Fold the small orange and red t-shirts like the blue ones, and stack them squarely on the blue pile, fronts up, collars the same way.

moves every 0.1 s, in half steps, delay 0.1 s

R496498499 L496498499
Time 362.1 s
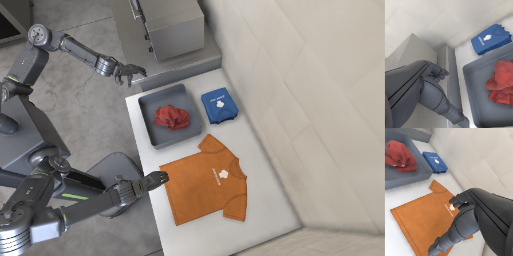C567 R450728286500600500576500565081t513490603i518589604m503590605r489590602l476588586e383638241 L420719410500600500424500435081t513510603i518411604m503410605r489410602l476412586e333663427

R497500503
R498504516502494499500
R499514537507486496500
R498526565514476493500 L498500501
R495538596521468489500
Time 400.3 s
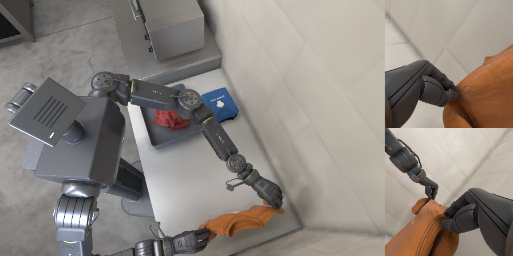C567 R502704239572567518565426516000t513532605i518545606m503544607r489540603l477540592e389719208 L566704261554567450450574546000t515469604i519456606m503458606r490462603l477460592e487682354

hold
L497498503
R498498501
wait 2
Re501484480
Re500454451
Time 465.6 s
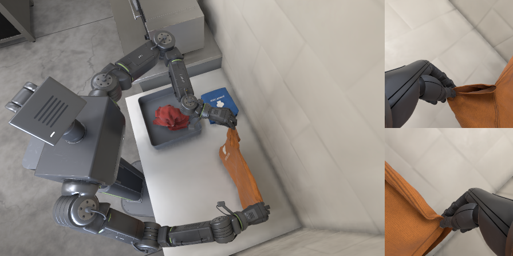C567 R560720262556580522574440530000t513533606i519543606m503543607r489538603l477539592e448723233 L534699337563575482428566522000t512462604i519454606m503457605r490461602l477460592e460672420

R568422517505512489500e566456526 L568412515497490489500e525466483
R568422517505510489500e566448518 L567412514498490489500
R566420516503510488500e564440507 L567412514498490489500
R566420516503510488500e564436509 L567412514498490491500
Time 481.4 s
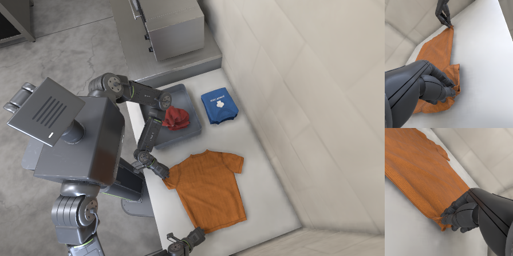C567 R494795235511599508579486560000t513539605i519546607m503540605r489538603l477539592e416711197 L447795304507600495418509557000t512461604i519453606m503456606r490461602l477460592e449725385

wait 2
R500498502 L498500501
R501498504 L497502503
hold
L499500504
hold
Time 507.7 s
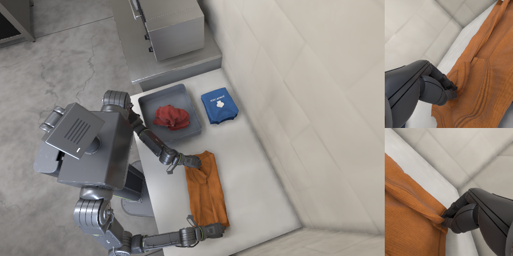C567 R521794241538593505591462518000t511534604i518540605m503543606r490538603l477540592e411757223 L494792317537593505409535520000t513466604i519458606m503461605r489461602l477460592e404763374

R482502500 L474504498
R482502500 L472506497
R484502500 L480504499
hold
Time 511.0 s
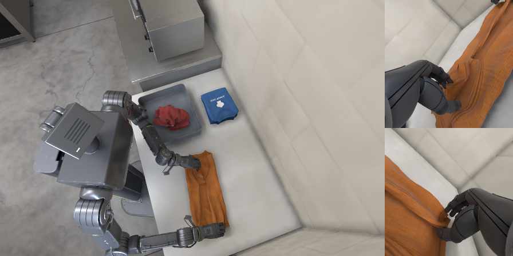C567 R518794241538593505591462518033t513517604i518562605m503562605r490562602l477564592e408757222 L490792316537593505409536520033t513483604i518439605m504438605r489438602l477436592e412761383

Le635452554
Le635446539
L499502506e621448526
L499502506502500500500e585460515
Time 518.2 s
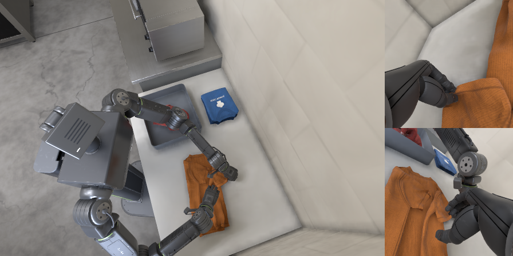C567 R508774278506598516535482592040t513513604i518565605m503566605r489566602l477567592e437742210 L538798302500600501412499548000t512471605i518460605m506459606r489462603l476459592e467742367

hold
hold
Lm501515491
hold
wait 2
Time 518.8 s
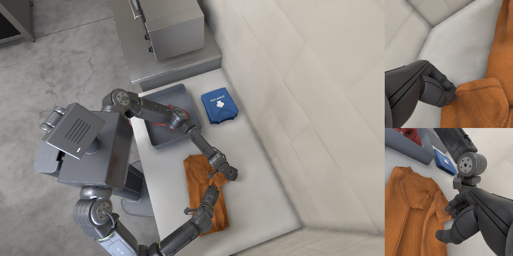C567 R508774278506598516535482592040t513513604i518565605m503566605r489566602l477567592e437742210 L538798302500600500412499548000t511467604i518461605m503459606r489462603l477460592e467742367

Lt510456466
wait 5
L497492503
L493478504
L486460507m502516490
L479444509
L470436511
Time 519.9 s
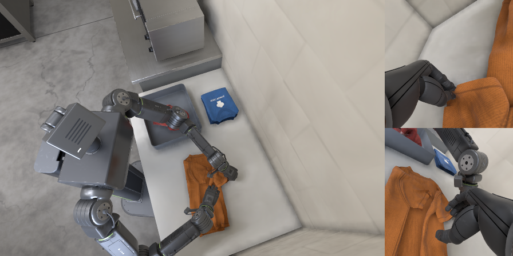C567 R508774278506598516535482592040t513513604i518565605m503566605r489566602l477567592e437742210 L537796302500600501412499548000t511465603i518460605m503459606r489462603l477460592e467742369

L466434512t510458467
L461438515499498498500
L457442516
L452446519501496496500
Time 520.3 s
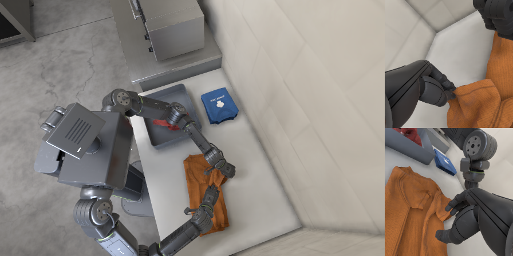C567 R508774278506598516535482592040t513513604i518565605m503566605r489566602l477567592e437742210 L533786304500600500412500548000t510465603i518461605m503459606r489462603l477461592e466741375

L448448520501496496500
L441454521501496494500
L437460522501496494500e480502540
L435472521501496494500e476504539
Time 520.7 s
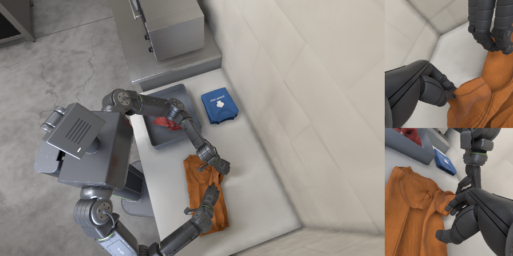C567 R508774278506598516535482592040t513513604i518565605m503566605r489566602l477567592e437742210 L524777307503600500411503546000t511465603i518461605m503459606r489462603l477461592e462742383

L433486523499496494500
L431502520500496492500
L429512520500496490500
L428522517502496490500
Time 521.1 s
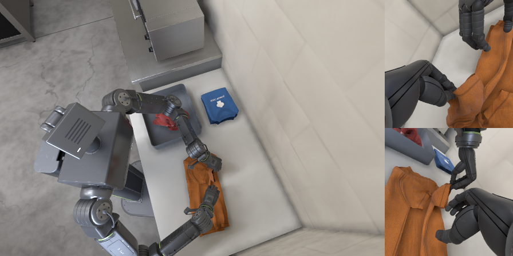C567 R508774278506598516535482592040t513513604i518565605m503566605r489566602l477567592e437742210 L514775310507600501410506544000t510465603i519460605m503459606r489462603l477461592e457744389

L430528518502496490500
L432532516500496492500
L434536517500496492500
L437540515500496490500
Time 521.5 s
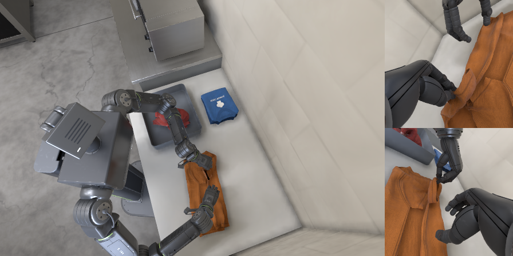C567 R508774278506598516535482592040t513513604i518565605m503566605r489566602l477567592e437742210 L505778312512599502410510542000t510465603i519460605m503459606r489462603l477461592e451747392

L441544514500496490500
L443550513502496490500e453514517
L450552512502496492500
L458548510499496494500
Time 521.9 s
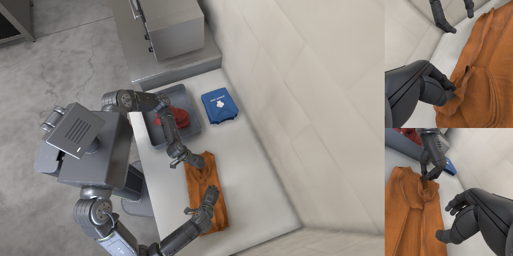C567 R508774278506598516535482592040t513513604i518565605m503566605r489566602l477567592e437742210 L496785315517599502410515540000t510465603i519460605m503459606r489462603l477461592e442750395

L467540508499498494500
hold
L489512503500500498500
hold
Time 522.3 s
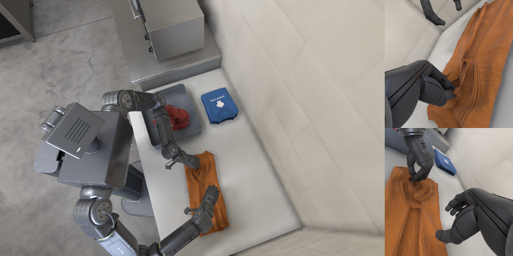C567 R508774278506598516535482592040t513513604i518565605m503566605r489566602l477567592e437742210 L490792316520598503410518539000t510465603i519460605m503459606r489462603l477461592e437751396

hold
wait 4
L496500501t510460470i495525484m502515491r500499500l499499500
L493500502t506474485i497512493m501505495r500493500l498494501
L488500505t503499498i499493499m500490499r499484501l498485501
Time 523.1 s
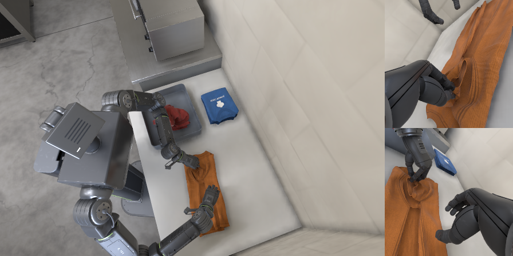C567 R508774278506598516535482592040t513513604i518565605m503566605r489566602l477567592e437742210 L490792316520598503410518539000t511465603i519460605m503459606r489462603l477460592e436751397

L488500505t502513501i499483501m500486500r500485501l499484501
Lt502517502i498483500m501486499r501491499l501489500
Lt502516502i498487500m501491500r501494499l501495499
Lt500506501i499496500m500497500l501497499
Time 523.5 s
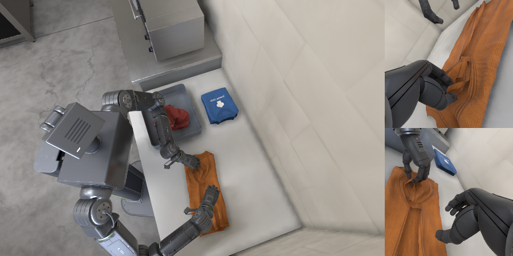C567 R508774278506598516535482592040t513513604i518565605m503566605r489566602l477567592e437742210 L489793317520598503410518539014t512473604i518446605m503446605r489447603l476444593e435751397

Lt500501501i500501501
Lt500499500
hold
Lt500499500
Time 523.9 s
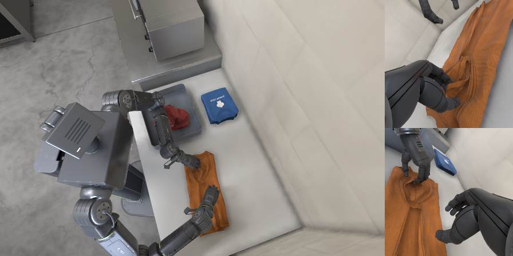C567 R508774278506598516535482592040t513513604i518565605m503566605r489566602l477567592e437742210 L489793317520598503410518539022t513478605i517443606m503443605r490443602l476441592e435751397

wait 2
L496490501
L494480501
L492464500
L492454500
L494444501500500498500
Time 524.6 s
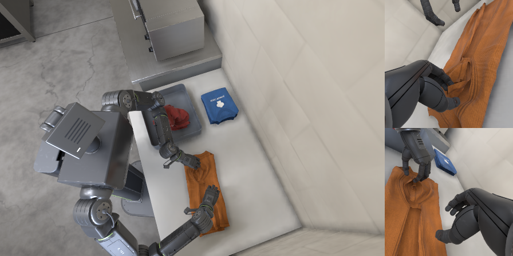C567 R508774278506598516535482592040t513513604i518565605m503566605r489566602l477567592e437742210 L488790317520598503410518539022t513478605i517444606m503443605r490443602l476441592e435751398

L496442501501500496500
L496440499
L497442497501500496500
L497448497501500496500
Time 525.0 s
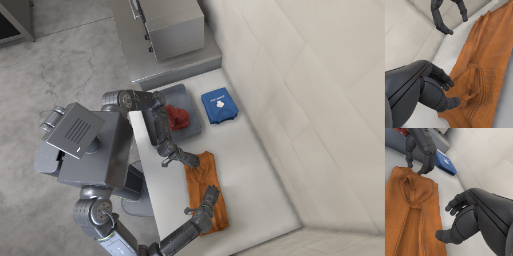C567 R508774278506598516535482592040t513513604i518565605m503566605r489566602l477567592e437742210 L487782317522598503410519539022t513478605i517444606m503443605r490443602l476441592e437750398

L499458498e497508487
L500474500501500496500e492510490
hold
hold
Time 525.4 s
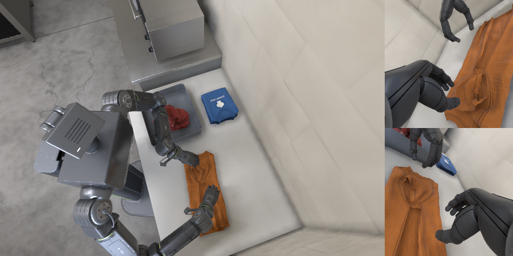C567 R508774278506598516535482592040t513513604i518565605m503566605r489566602l477567592e437742210 L487775316523597503410520539022t513478605i517444606m503443605r490443602l476441592e437751396

L498498500
hold
hold
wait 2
L513498497500500502500t500505500i500495500m500495500r500495500l500495500
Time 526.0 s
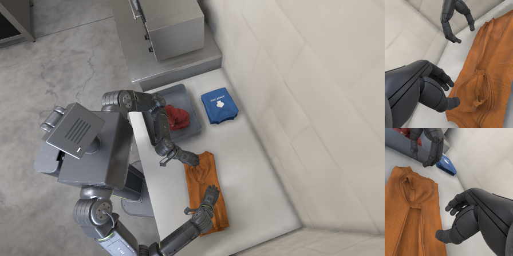C567 R508774278506598516535482592040t513513604i518565605m503566605r489566602l477567592e437742210 L488774316524597504410521539022t513478605i517444606m503443605r490443602l476441592e436752396

L531498491499502504500t500509500i500491500m500492500r500491500l500491500
L555498485498504508500
L574496477500506510500
L587496474499506512500
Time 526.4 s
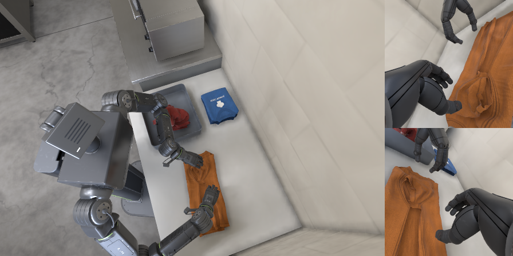C567 R508774278506598516535482592040t513513604i518565605m503566605r489566602l477567592e437742210 L493774315522598503410519540038t513486605i517435606m503436605r490435602l476433592e439751394

L593494471499506512500
L595494472497508512500e569478461
L595494472497508512500e569474461
L595494474497508512500
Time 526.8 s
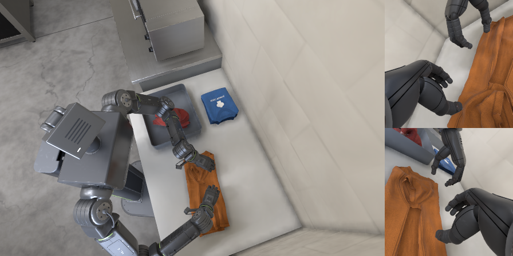C567 R508774278506598516535482592040t513513604i518565605m503566605r489566602l477567592e437742210 L507774310515599502411512543039t513487605i517435606m503435605r490434602l476433592e449750388

L595494474499506512500
L595494472499506512500
L595494472499506512500
L593496471499508512500
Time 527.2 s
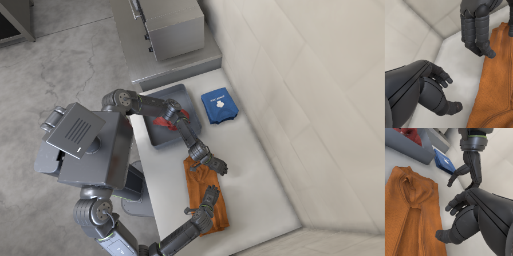C567 R508774278506598516535482592040t513513604i518565605m503566605r489566602l477567592e437742210 L522773306508600501412506547040t513487605i517435606m503435605r490434602l476433592e459745382

L591496473497508512500
L580496476498506510500
L562496482499504506500
L540496489
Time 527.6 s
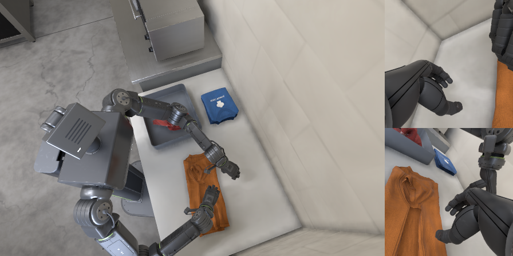C567 R508774278506598516535482592040t513513604i518565605m503566605r489566602l477567592e437742210 L537773301500600500414500550040t513487605i517435606m503435605r490434602l476433592e469739371

hold
L506498499500500500500
hold
hold
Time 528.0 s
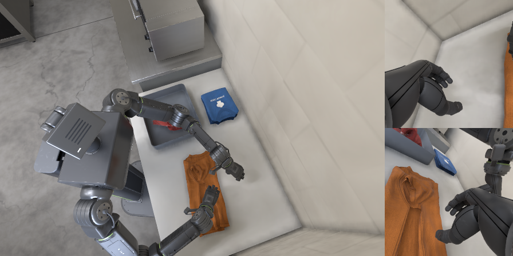C567 R508774278506598516535482592040t513513604i518565605m503566605r489566602l477567592e437742210 L540773300500600500414500551040t513487605i517435606m503435605r490434602l476433592e471737369

hold
B500500499
B500500491
B501499475
B502499457
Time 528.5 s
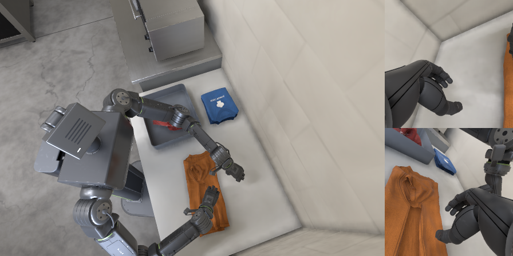C567 R508774276507598516536483592040t513513604i518565605m503566605r489566602l477567592e437742209 L539773298500600500414500552040t513487605i517435606m503435605r490434602l476433592e471737368

B502499442
B502499433
B502498429
B503498432
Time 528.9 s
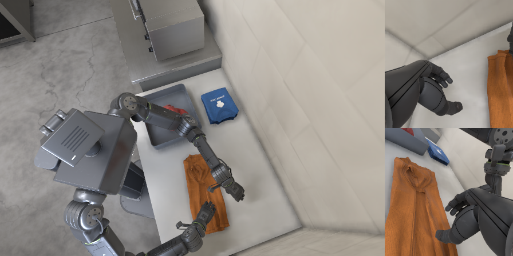C567 R500774254510598515553482583040t513513604i518565605m503566605r489566602l477567592e417742202 L536773270500600500426500567040t513487605i517435606m503435605r490434602l476433592e483737351

B502499440
B502499452
B501499469
B501500486
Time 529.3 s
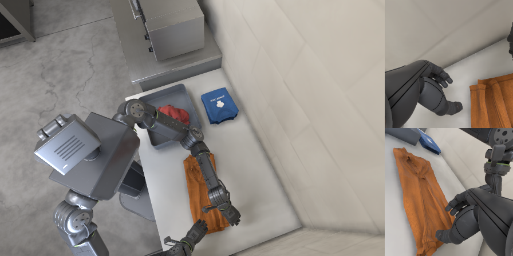C567 R493774239512598514564482575040t513513604i518565605m503566605r489566602l477567592e404742199 L530773250500600501436500576040t513487605i517435606m503435605r490434602l476433592e488737339

hold
hold
hold
hold
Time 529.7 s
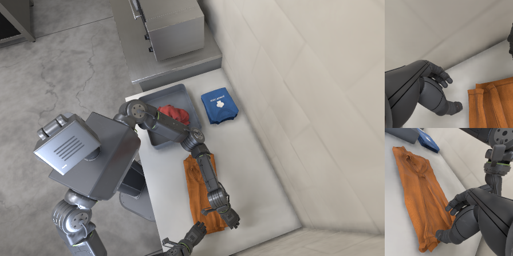C567 R492774238512598513565482574040t513513604i518565605m503566605r489566602l477567592e402742199 L529773249500600500437500577040t513487605i517435606m503435605r490434602l476433592e489737337

Rt500501500l500501500 L498500500t500499500i500501500r500501500l500501500
R498506500i500499500m500499500r500499500l500499500 L498506500
R498516500498498501500 L499516498500502500500
R499528498495494503500 L499530496
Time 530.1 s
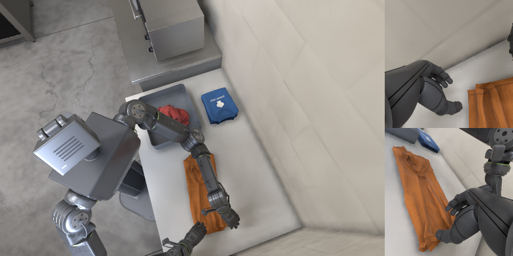C567 R492775238512598513564483574038t513514604i518565605m503565605r490565602l477567592e402742199 L529774248500600500437500577038t513486605i517435606m503435605r490435602l476433592e489738337

R499538496495492505500 L499540494502504500500
R501544496493492504500 L500548492502504500500
R501548496493492504500 L500550490502504500500
R499550496493492504500 L500552490501504502500
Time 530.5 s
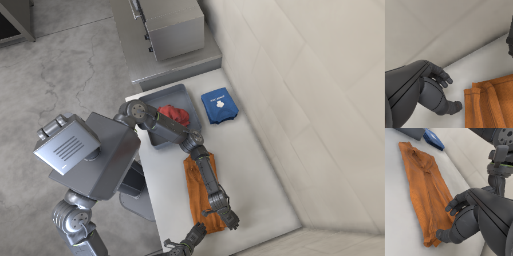C567 R492782237509599510562486578038t513514604i518565605m503565605r490565602l477567592e403743200 L530781247500600501438499579038t513486605i517435606m503435605r490435602l476433592e487739335

R499550494492490506500 L498552489
R498550493492492506500 L498552489500504500500
R499550494492492506500 L498552489500506500500
R499550494493492504500 L500552490
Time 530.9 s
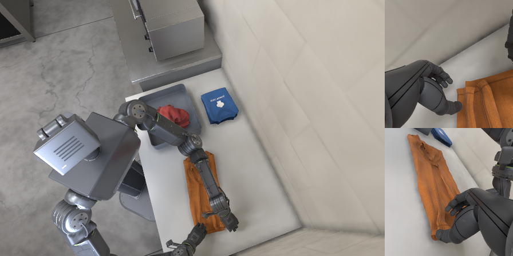C567 R492789236505600508559491581038t513514604i518565605m503565605r490565602l477567592e405744201 L530788245499600502440498580038t513486605i517435606m503435605r490435602l476433592e486739332

R499548494493492504500 L500550490502504500500
R499540496493492504500 L500542492502504500500
R499532498 L499534494
R499518498496496501500
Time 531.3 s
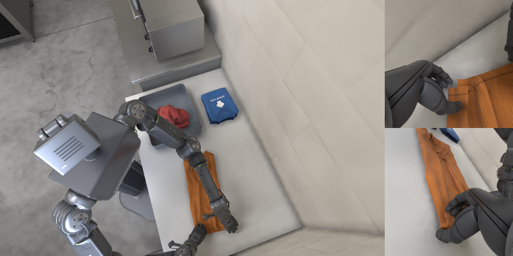C567 R492796235503600504555495583038t513514604i518565605m503565605r490565602l477567592e407745203 L530796243498600503442497581038t513486605i517435606m503435605r490435602l476433592e484740328

R498510500
hold
hold
R500504502500500502500
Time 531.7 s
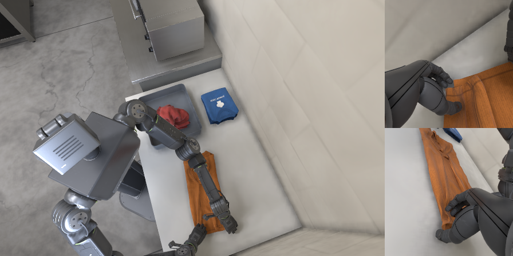C567 R492798234503600503554496584038t513514604i518565605m503565605r490565602l477567592e408745204 L530798243498600503442496582039t512486605i517435606m503435605r490435602l476433592e483739326

Ri500500501
Rm501500501
Rt500502500i500498500m500498500r500497500l500499500 Lt500497500i500505500m500503500r500503500l500503500
Rt500505500i500495500m500495500r500495500l500496500 Lt500495500i500507500m500505500r500505500l500505500
Ri500494500r500495500 Li500507499r500505500
Rt500504500m500495500r500495500l500496500 Lt500495500i500507499m500505500r500506500l500505500
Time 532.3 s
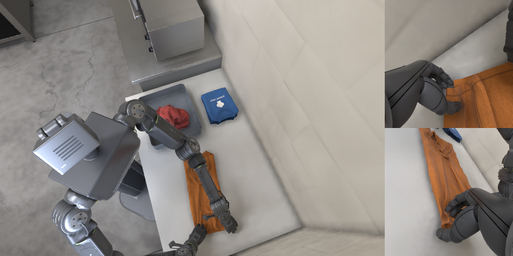C567 R492798235502600504554496584033t513517604i518563605m503562605r490561602l477564592e408745204 L530797243498600503442496582033t512485605i517441606m503439605r490439602l476437592e483739326

Rt500504500i500494500m500496500r500495500l500496500 Lt500495500i500506500m500505500r500506500l500505500
Ri500494500m500496500r500495500l500496500 Lt500495500m500505500r500506500l501505500
Rt500504500i500494500m500495500r500495500l500495500 Lt500494500i500505500m500505500r500506500l501505500
Rt500504500i500494499r500495500l500495500 Lt500494500i500506500m500505500r500506500l500505500
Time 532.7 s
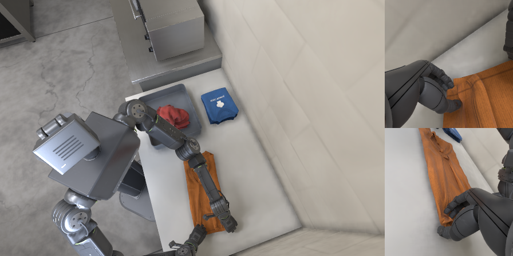C567 R492797235502600504554496584024t513521604i518558606m503557605r490555602l477559592e409745204 L530797243498600503442496582024t512482605i517447606m503444605r490446602l477443592e484739326

Rt500504500i500493499m500495500r500495500l500495500 Lt500493500i500506500m500505500r500506500l500505500
Rt500504500i500494500m500495500r500495500l500494500 Lt500493500i500506500m500505500r500506500l500505500
Rt500504500m500495500r500495500l500494500 Lt501492499i500506499m500505500r500506500l500505500
Rt499504500i500495500m500495500r500495500l500494500 Lt501491499i500507499m500505500r500506500l500505500
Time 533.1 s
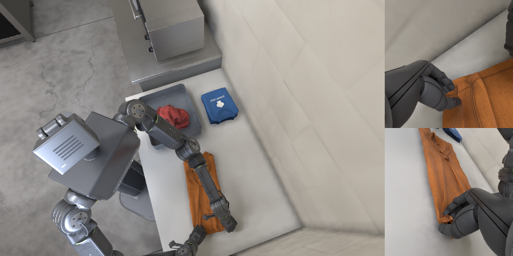C567 R492797235502600503554496584014t513526604i518552606m503552605r490549602l476552592e409745204 L530797243498600503442496582013t512478605i517454606m503451605r490453603l477449592e484739326

Rt499504500i500493500m500495500r500495500l501494500 Lt500491499i500506499m500505500r500506499l500506500
Rt500505500i500493499m500495500r500495500l501494500 Lm500505500r500506499l500506500
Rt500505500i500498499m500495500r500495500l500494500 Lt500498500i500504499m500506500l500506500
Rt500505500m500494500r500494500l500494499 Lt500498499m500506500r500502500l500505500
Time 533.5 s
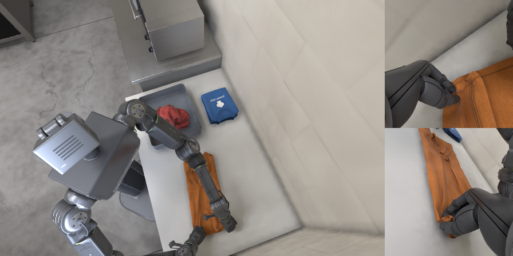C567 R492797235502600503554496584005t512530605i518547606m503547606r489543602l477545592e409745204 L530797243498600503442496582003t512473605i518459605m503456606r489461602l477456592e484739326

Rt500506500m500494500 Lt501486496i499506498m501503498
Rt500507499m500499499 Lt504467485i498515492m501507495
Rt500509499 L500504502t507454471i497524485m501511492
Rt502522491i499490496m501492496r500500499 L500504502t509452465i496528482m501513491
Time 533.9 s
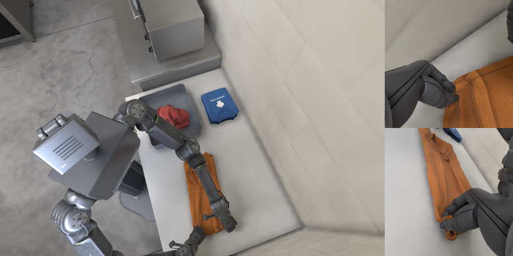C567 R492797235502600503554496584002t512532606i518548605m503545606r489538603l477540591e409745204 L530797243498600503442496582000t512471605i518459605m503459605r489462602l477460592e483739326

Rt506538477i498480491m502486494l500501500
Rt509547462i498473485m502481491
Lm501515491
Rt508543464i497473485l500499500 Lt508454465
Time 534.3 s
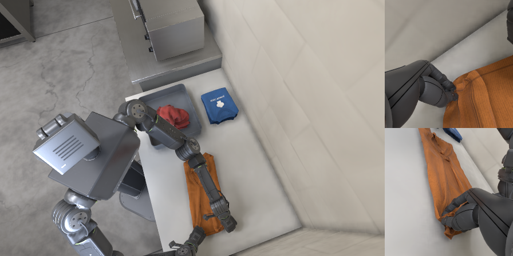C567 R492797234502600503554496584000t514538604i518548605m502541605r489538602l477541591e409745204 L530797243498600503442497582000t513469604i518458606m504458605r490462602l477460592e483739326

Ri497472485
Li495530481
hold
Rm502485491
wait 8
R497494503 L499490506498500500500
R496480507 L498478508
R496468509 L498466510496500499500
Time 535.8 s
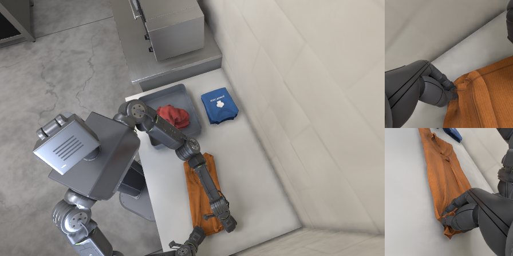C567 R492797234502600503554496584000t514538604i519548606m503541605r489538602l477540591e409745204 L530797243498600503442497582000t513467604i519457606m503460605r489462602l477460592e483740326

R495460511 L497458512497500497500
R495456513 L495456511497500497500
R497458512 L495458511497500497500
R498468510 L496470509
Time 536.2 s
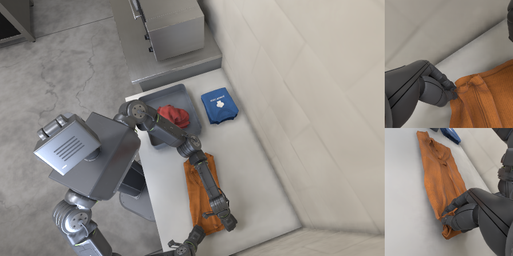C567 R492791236502600503554497584000t514538604i519549606m503540605r489538602l477540591e408744202 L530791244500600501442499582000t513467604i519457606m503460605r490462602l477460592e485740330

hold
Lt508456466
hold
hold
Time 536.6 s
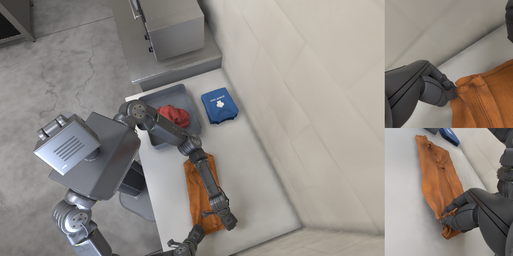C567 R492788237502600503554497584000t514538604i519549606m503540605r489538602l477540591e408743202 L529788245500600500442500582000t513467604i519457606m503460605r490462602l477460592e485740332

R498486508 L498486508
R496474516 L497474514
R494456525498500501500 L494456523
R492444533 L492444533
R492436541495500503500e517482488 L490436541e520490546
